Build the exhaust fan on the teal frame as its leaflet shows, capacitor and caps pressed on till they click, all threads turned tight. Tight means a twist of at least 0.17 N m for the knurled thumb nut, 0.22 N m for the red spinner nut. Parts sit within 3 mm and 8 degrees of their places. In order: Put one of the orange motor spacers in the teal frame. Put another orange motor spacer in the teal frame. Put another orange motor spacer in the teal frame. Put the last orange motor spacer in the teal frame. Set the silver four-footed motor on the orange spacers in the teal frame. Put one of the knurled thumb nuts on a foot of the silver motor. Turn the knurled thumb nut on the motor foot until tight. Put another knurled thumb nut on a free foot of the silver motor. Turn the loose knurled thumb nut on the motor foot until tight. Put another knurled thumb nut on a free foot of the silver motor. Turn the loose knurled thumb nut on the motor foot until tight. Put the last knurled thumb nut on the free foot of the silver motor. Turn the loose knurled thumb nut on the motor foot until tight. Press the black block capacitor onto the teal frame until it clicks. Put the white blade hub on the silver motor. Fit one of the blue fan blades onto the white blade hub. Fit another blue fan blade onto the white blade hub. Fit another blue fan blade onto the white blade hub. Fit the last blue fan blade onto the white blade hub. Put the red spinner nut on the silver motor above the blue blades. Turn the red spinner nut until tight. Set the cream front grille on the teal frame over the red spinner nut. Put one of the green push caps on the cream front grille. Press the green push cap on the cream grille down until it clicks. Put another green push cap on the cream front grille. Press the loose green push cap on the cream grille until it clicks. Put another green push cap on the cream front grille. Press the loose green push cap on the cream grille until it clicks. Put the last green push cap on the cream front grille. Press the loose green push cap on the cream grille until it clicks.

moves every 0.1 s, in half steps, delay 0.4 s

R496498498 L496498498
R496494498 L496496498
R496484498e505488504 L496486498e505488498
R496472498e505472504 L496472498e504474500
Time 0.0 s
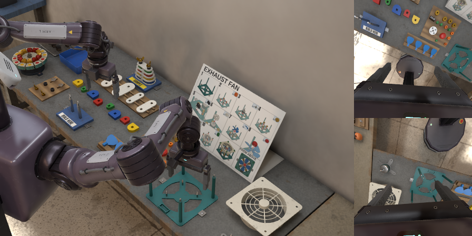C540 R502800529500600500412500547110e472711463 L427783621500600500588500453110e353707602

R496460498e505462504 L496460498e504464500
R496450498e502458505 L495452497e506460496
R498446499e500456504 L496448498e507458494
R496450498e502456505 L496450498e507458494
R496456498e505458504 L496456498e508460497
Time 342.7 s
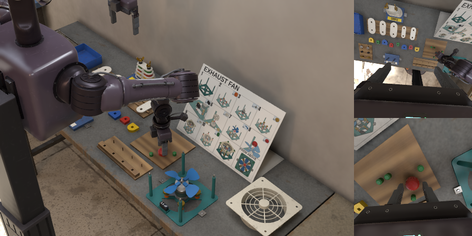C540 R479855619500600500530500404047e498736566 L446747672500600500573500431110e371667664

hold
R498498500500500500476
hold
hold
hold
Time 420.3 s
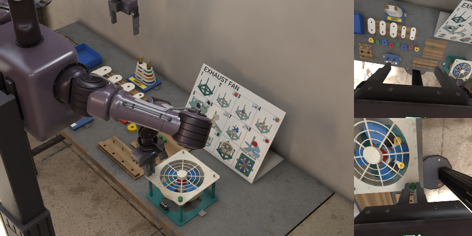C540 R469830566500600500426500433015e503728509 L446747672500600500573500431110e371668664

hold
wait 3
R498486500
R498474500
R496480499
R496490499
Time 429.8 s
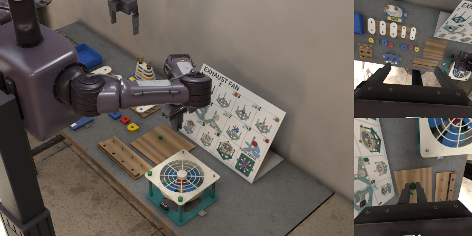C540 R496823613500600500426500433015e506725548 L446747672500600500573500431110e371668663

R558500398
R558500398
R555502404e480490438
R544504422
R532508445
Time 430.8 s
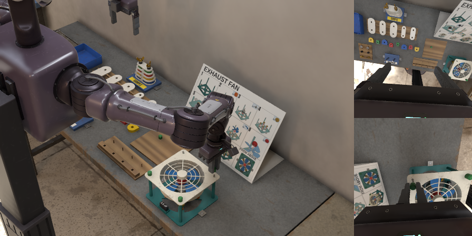C540 R526825563499600500426500433015e501720503 L446747672500600500573500431110e371668664

hold
hold
hold
R495496503
hold
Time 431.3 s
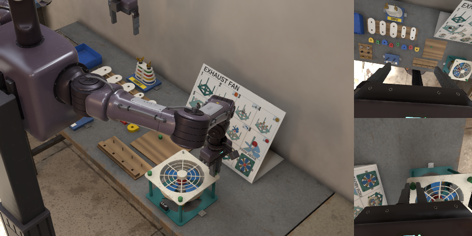C540 R526827563500600500426500433015e501721503 L446747672500600500573500431110e371668664

hold
hold
R496500499
R496506499
R496508499
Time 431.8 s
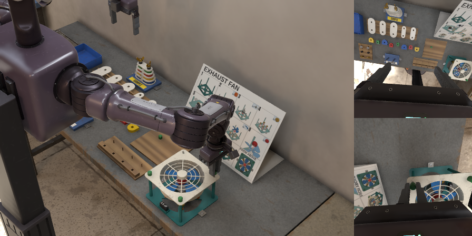C540 R526827563500600500426500433015e501721503 L446747672500600500573500431110e371668664

R498506500
R498504500
R494502499
hold
R498498498
hold
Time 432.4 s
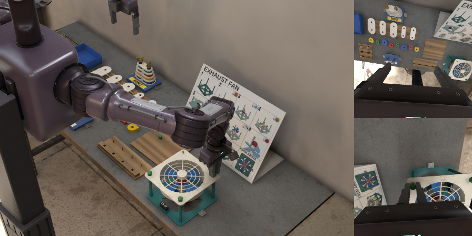C540 R526829563500600500426500433015e501721503 L446747672500600500573500431110e371668664

R500498500
hold
R498498502500500498500
R496498501
R494498499
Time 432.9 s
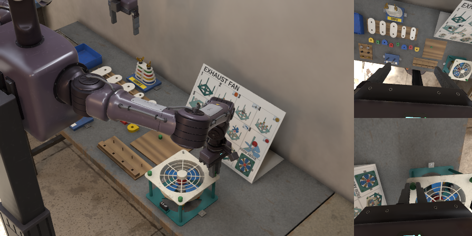C540 R526829563500600500426500433015e501722503 L446747672500600500573500431110e371668664

hold
R498500500
R498502500
R498504500
R498504500
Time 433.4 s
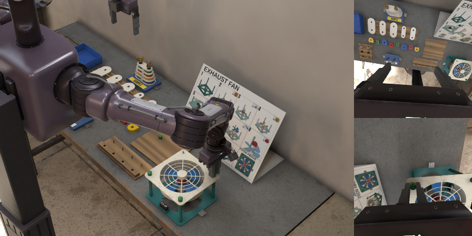C540 R526829563500600500426500433015e501722503 L446747672500600500573500431110e371668664

hold
R496500499
hold
R498498500500500500510
R498498500500500500509
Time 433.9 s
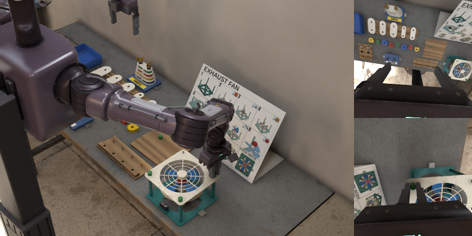C540 R526830563500600500426500433015e501722504 L446747672500600500573500431110e371668664

hold
hold
hold
hold
hold
hold
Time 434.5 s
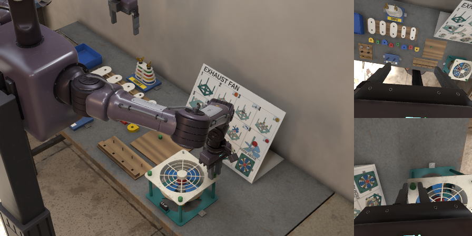C540 R526831563500600500426500433025e501722504 L446747672500600500573500431110e371668664

R496484499
R496472499
R498478500
R496490499
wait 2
R498498500500500500476
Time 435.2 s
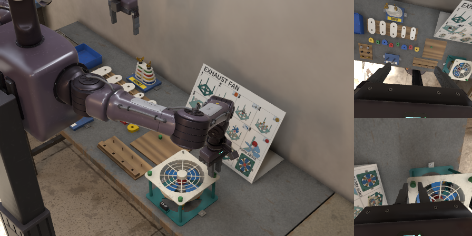C540 R526827563500600500426500433024e501721503 L446747672500600500573500431110e371668664

hold
hold
hold
hold
hold
hold
